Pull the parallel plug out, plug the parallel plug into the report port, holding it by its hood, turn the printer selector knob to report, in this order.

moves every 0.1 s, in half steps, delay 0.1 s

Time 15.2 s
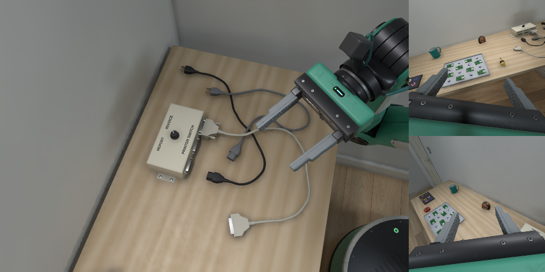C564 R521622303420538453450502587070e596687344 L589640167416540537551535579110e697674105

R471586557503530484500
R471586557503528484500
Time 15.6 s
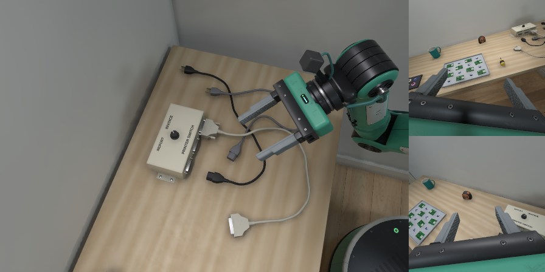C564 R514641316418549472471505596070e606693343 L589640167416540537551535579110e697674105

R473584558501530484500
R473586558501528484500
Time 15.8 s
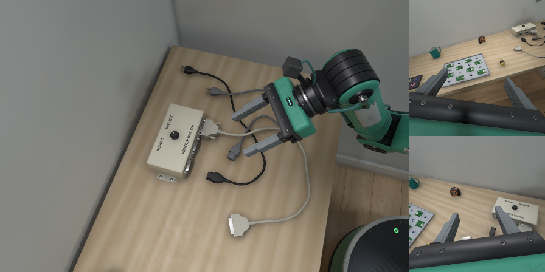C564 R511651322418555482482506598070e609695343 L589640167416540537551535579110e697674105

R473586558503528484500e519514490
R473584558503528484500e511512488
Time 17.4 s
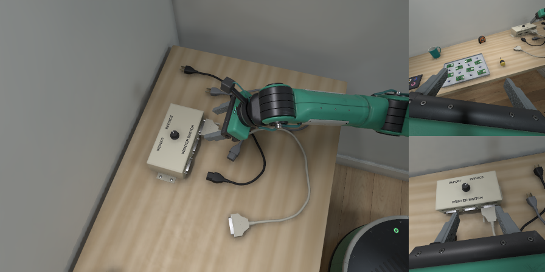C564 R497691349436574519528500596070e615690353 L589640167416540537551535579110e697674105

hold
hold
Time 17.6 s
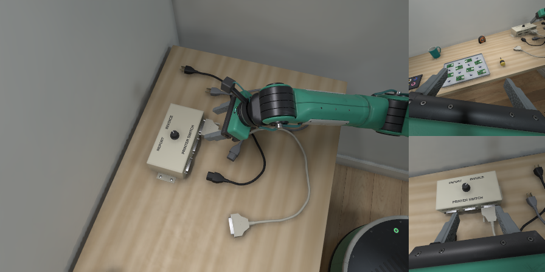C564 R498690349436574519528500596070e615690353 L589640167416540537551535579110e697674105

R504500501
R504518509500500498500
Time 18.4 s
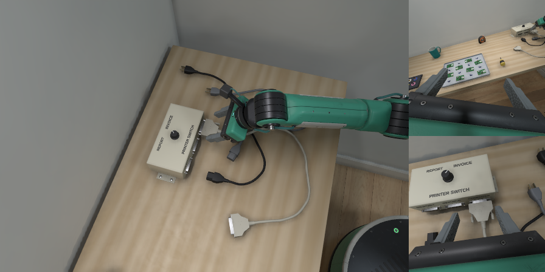C564 R498710356438576519530500596070e621694352 L590640167416540537551535579110e697674105

R489534512
R486526507
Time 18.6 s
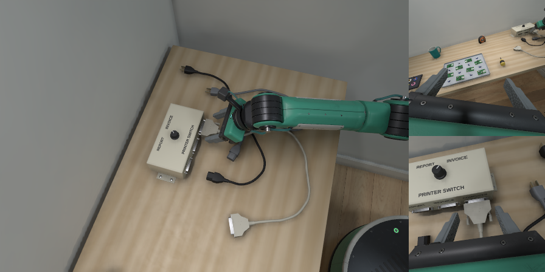C564 R496715358438576519530500595070e620694351 L589640167416540537551535579110e697674105

R485522505500500500500
R491512504
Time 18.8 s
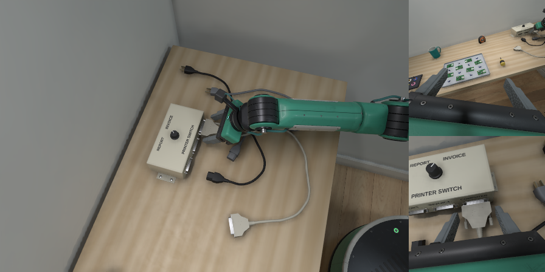C564 R494718358439577519530500595070e619694351 L589640167416540537551535579110e697674105

hold
hold
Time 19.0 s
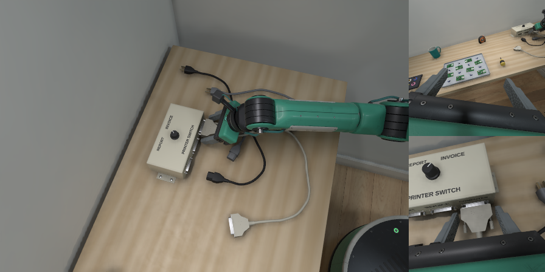C564 R494718359439577519530500595070e619694350 L589640167416540537551535579110e697674105

hold
R502496498500500500460
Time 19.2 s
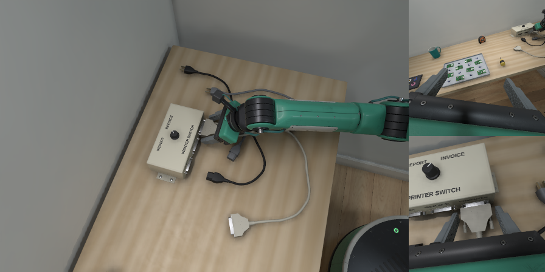C564 R494718359439577519530500595070e619694350 L590640167416540537551535579110e697674105

R502498498500500500460
R502498498500500500460
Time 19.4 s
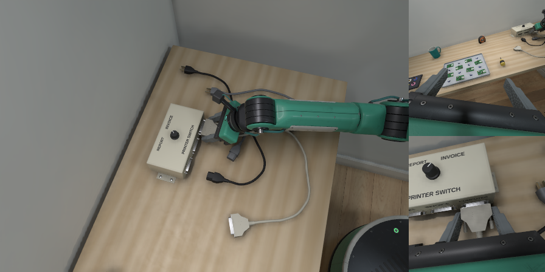C564 R494718359439577519530500595054e619694350 L589640167416540537551535579110e697674105

R502498498500500500490
R502498498500500500490
R505498497500500500490
R509498496
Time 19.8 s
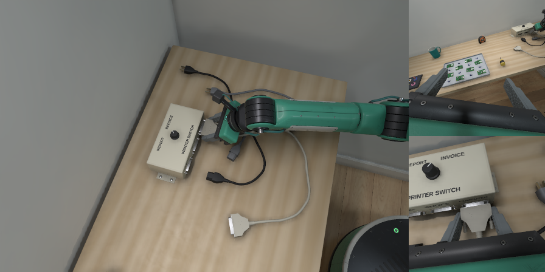C564 R494718359439576519530500595054e619694350 L589640167416540537551535579110e697674105

R515498495
R520496494
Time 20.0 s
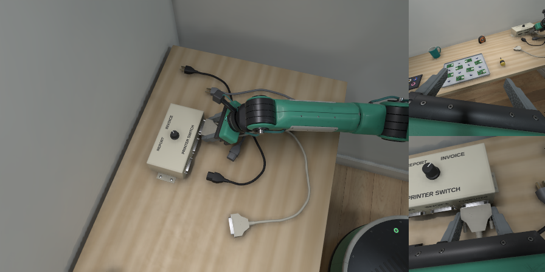C564 R494718359438576520530500595054e620694350 L589640167416540536551535579110e697674105

R526496491
R531496488
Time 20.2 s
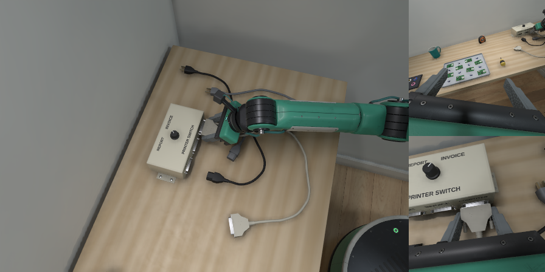C564 R495718359438576520530500595054e621695350 L589640167416540536551535579110e698674105

R531496488
R517496496
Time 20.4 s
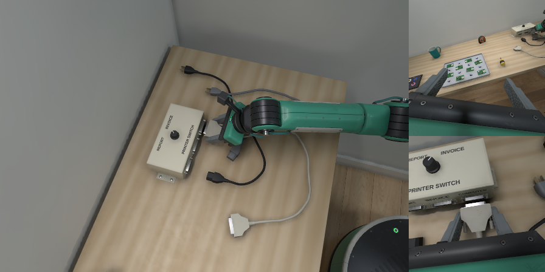C564 R499718357438576519530500595054e623695351 L590640167416540537551535579110e698674105

R506500499
hold
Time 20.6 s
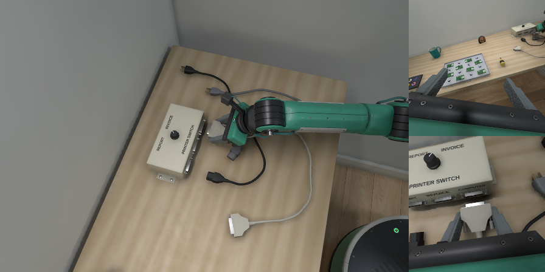C564 R499718357439577519530500595054e624695351 L590640167416540537551535579110e697674105

hold
R502496498
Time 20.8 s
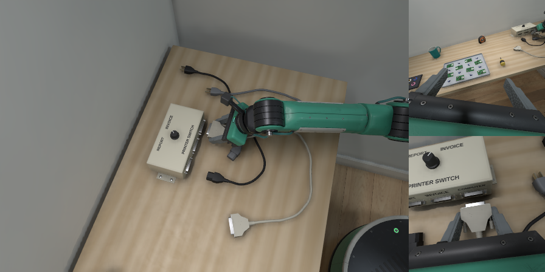C564 R499718357439577519530500595054e624695351 L589640167416540537551535579110e697674105

R501494496
R496486479
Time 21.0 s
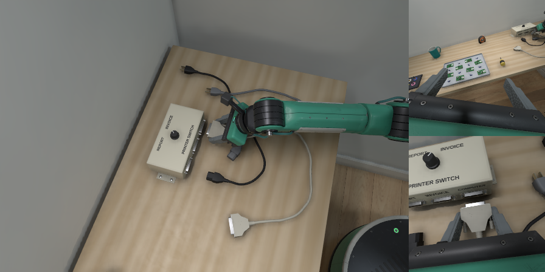C564 R499718357439577519530500595054e623695351 L589640167416540537551535579110e697674105

R489478459
R483472439e469484510
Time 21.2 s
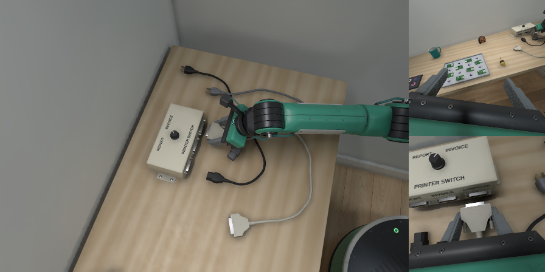C564 R498716352439577519530500595054e621696349 L589640167416540537551535579110e697674105

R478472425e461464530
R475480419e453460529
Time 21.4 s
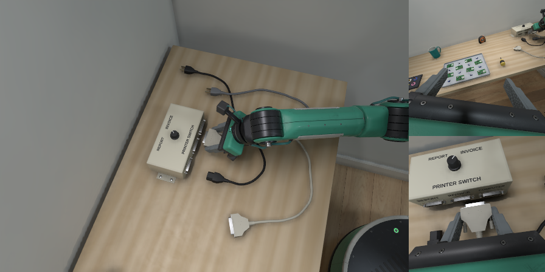C564 R495713344439577520530499595054e617692353 L589640167416540537551535579110e697674105

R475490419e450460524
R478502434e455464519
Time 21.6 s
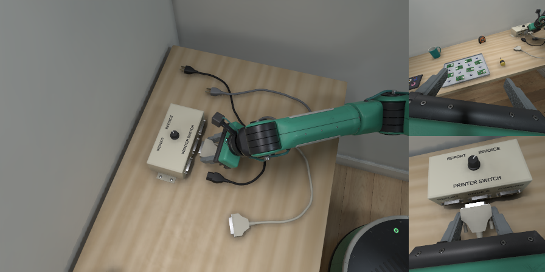C564 R492713335439577520530499595054e612687355 L589640167416540537551535579110e697674105

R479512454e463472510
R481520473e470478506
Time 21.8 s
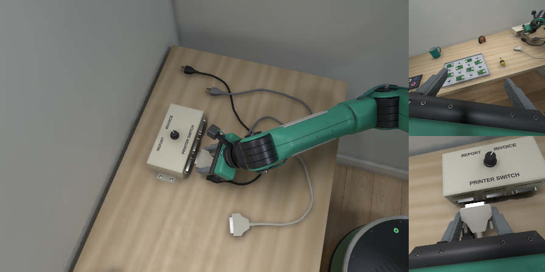C564 R489714330439577520530499595054e607684356 L589640167416540537551535579110e697674105

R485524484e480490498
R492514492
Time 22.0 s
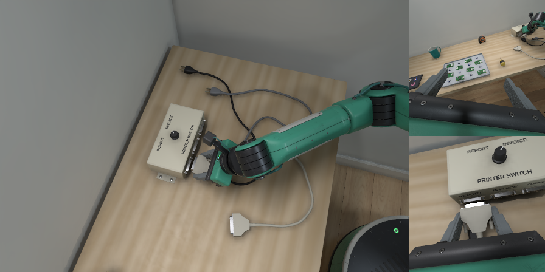C564 R487717328439577519530500595054e605683356 L589640167416540537551535579110e697674105

hold
hold
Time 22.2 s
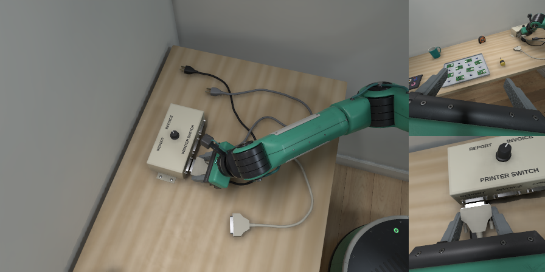C564 R487718328439577519529500596054e605683356 L590640167416540537551535579110e697674105

hold
R502500500498500498500
R502500498496500491500
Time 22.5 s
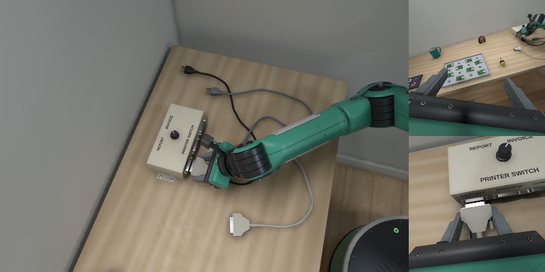C564 R487718328439577519529500596054e605683356 L590640167416540537551535579110e697674105

R502500498497502487500
R502500498497502487500
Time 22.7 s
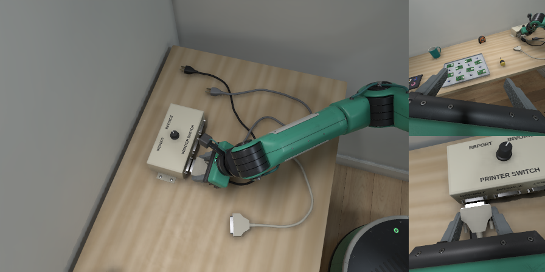C564 R487718328443580518529500596054e603682356 L590640167416540537551535579110e697674105

R502498498496500489500
R502496500496500491500
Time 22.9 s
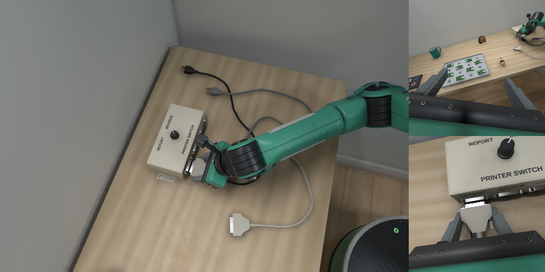C564 R487719328447583517530500595054e601681355 L589640167416540537551535579110e697674105

hold
hold
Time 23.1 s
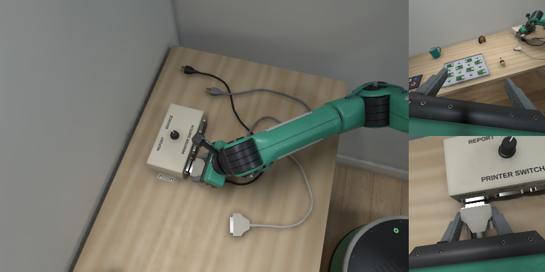C564 R487719328450585516530500595054e600681355 L589640167416540537551535579110e697674105

R502496498
hold
hold
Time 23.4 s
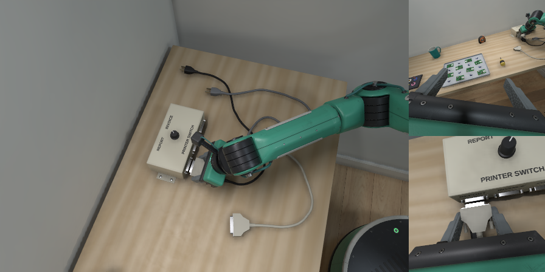C564 R487719328450585516530500595054e600681355 L589640167416540537551535579110e697674105

R500496500
R496496501
R493496503
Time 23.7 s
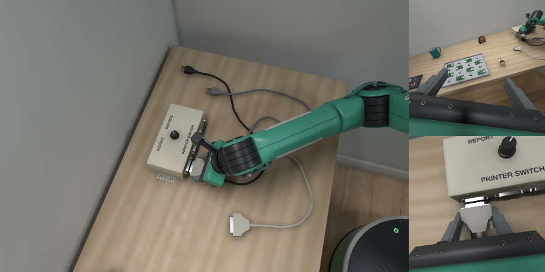C564 R487719328450585516530500595054e600681355 L589640167416540537551535579110e697674105

R493498503
R489498504
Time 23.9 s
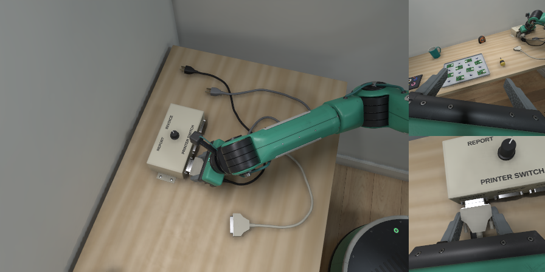C564 R486719328450585516530500595054e599680355 L590640167416540537551535579110e697674105

R485498505
R480498506
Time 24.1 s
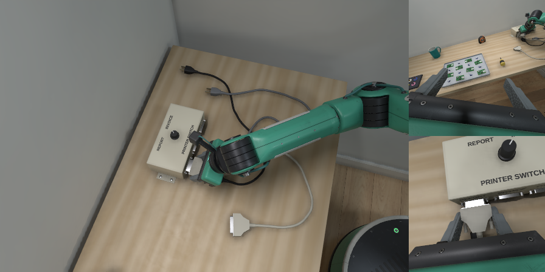C564 R486719328450585516530500595054e598680354 L590640167416540537551535579110e697674105

R478498507
R474498509
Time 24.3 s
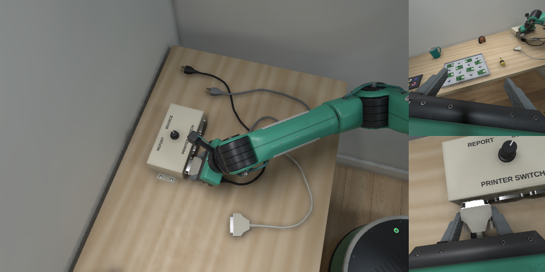C564 R486719328451586516530500595054e598680354 L590640167416540537551535579110e697674105

R471498510
hold
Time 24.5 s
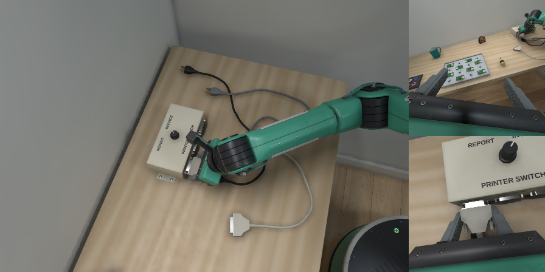C564 R484719329452586516530499595055e597680353 L590640167416540537551535579110e697674105

hold
R489496504
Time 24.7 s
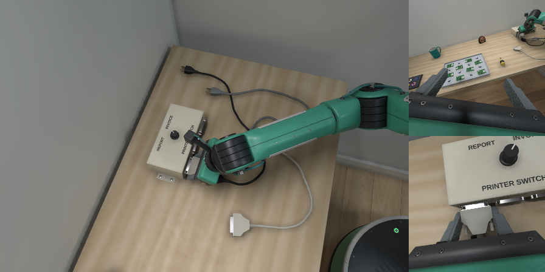C564 R484719329452586516530499595054e596680353 L590640167416540537551535579110e697674105

R496496499
R505496497
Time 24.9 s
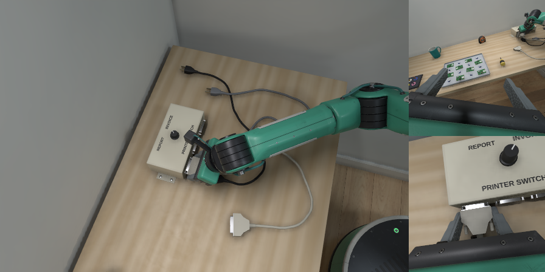C564 R484719329451586516530499595054e597680354 L590640167416540537551535579110e697674105

R513496495
hold
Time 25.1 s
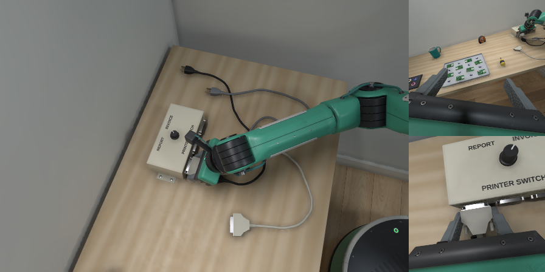C564 R484719329450585516530500595054e598680355 L589640167416540537551535579110e697674105

hold
hold
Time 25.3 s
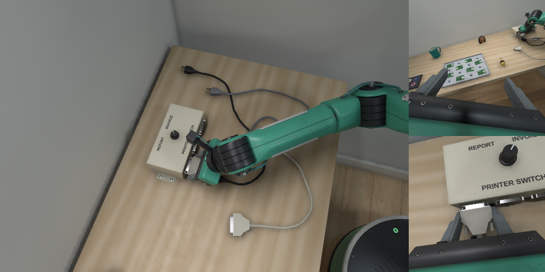C564 R484719329449585516530500595054e598680355 L589640167416540536551535579110e697674105

hold
R504494499500500500500
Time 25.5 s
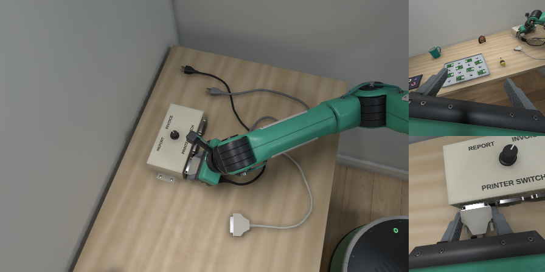C564 R484719329449585516530500595054e598680355 L589640167416540536551535579110e698674105

hold
hold
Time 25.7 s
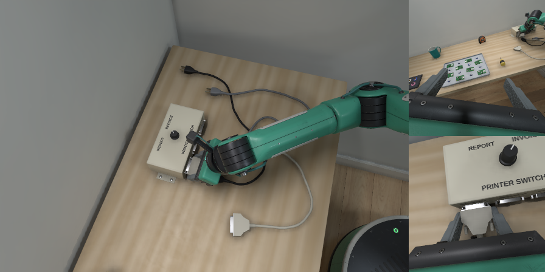C564 R484719329449585516530500595054e598680354 L590640167416540537551535579110e698674105

hold
R502496500
